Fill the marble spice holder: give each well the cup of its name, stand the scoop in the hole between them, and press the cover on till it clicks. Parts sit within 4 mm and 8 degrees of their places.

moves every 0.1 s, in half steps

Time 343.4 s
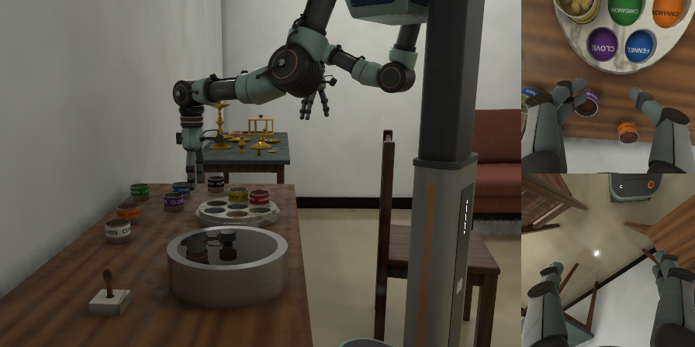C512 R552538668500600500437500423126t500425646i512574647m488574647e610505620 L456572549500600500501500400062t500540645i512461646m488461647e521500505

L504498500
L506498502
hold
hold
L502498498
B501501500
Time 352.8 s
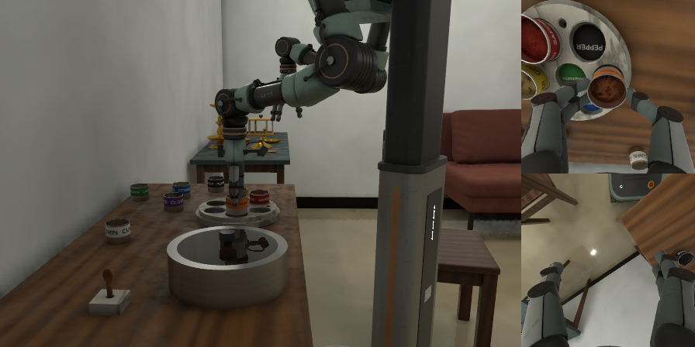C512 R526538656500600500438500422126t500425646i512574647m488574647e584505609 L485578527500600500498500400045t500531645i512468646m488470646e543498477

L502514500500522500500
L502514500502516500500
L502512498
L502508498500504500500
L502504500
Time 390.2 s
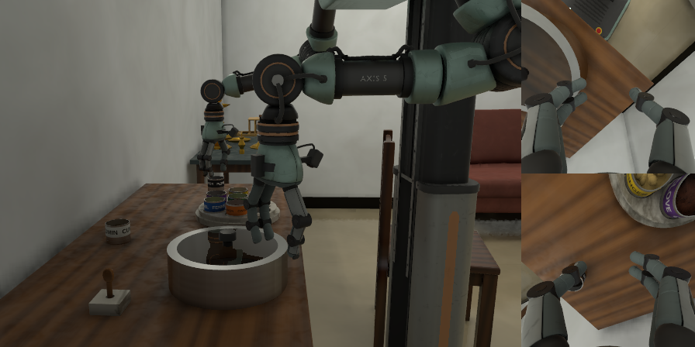C512 R466572592501600500451500413061t500460645i512539646m488539647e542490587 L507563410500600500554501416061t500540645i512461646m488462646e586496407

R494500600502502501500
R495500595
R498506577
R497514553
R498520530
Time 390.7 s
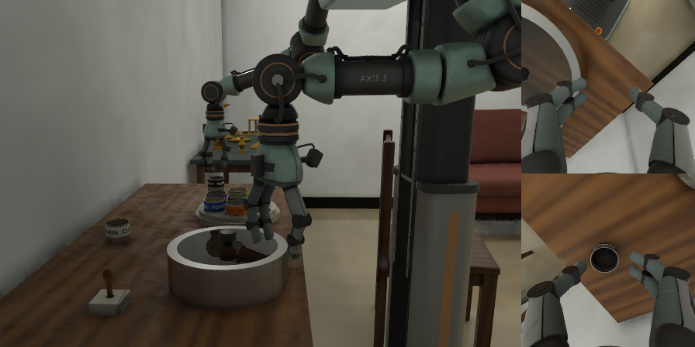C512 R465574613500600500450500414061t500460645i512539646m488539647e535485593 L507563410500600500554500416061t500540645i512461646m488462646e586496407

R500522516
R502518504
R503512500
hold
R501500498
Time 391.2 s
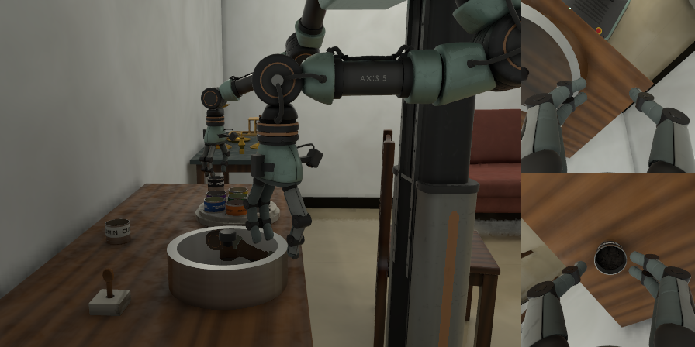C512 R465578616500600500450500414061t500460645i512539646m488539647e532486591 L507563410500600500554500416061t500540645i512461646m488462646e586496407

hold
hold
R501498498
hold
R503498497
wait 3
R497516497
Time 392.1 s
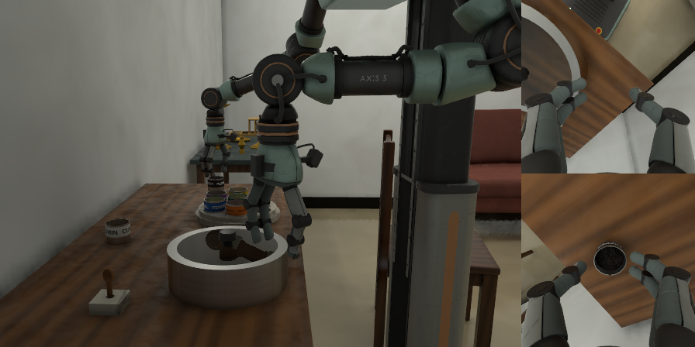C512 R465579615500600500450500414061t500460645i512539646m488539647e533487590 L507563410500600500554500416061t500540645i512461646m488462646e586496407

R493532496499500502500
R494532495
R500520497
R501508498
hold
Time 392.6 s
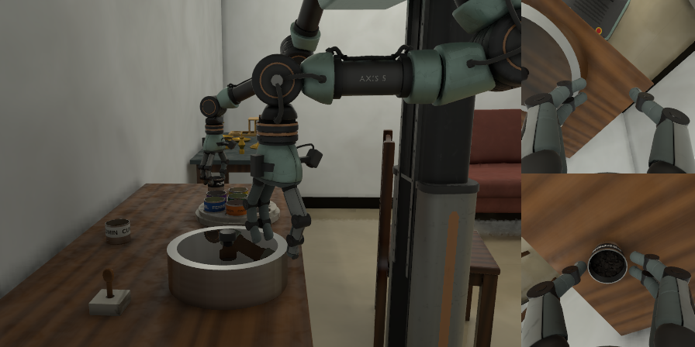C512 R464585615500600499450499414061t500460645i512539646m488539647e528489587 L506563410500600500554500416061t500540645i512461646m488462646e586496407

hold
hold
Rt500504500i500496500m500496500
Rt500505500i500495500m500495500
Rt500505500m500495500
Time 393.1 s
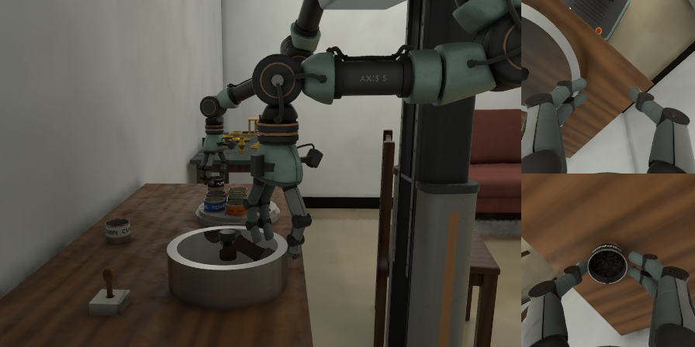C512 R464585615500600499450499414055t500463645i512536646m488535647e528489587 L507563410500600500554500416061t500540645i512461646m488462646e586496407

Rt500505500i500495500m500495500
Rt500505500i500495500m500495500
Rt500505500i500495500m500495500
Rt500501500i500499500m500499500
Rt500506499i500496499m500496499
Rt500512497i500492498m500492498
Rt500517495i500488497m500488497
Rt500516496
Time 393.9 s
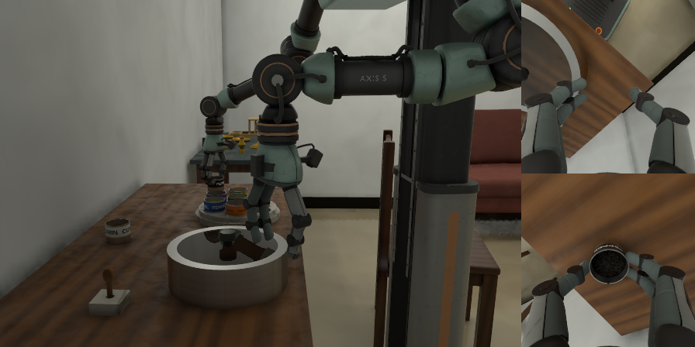C512 R464585615500600499450499414046t500468645i512532646m488531646e528489587 L507563410500600500554500416061t500540645i512461646m488462646e586496407

R501486498500498500500t500516496i500488498m500487498
R504474495500496500500
R509458487500490500500
R515448470500482500500
R525446445500476500500
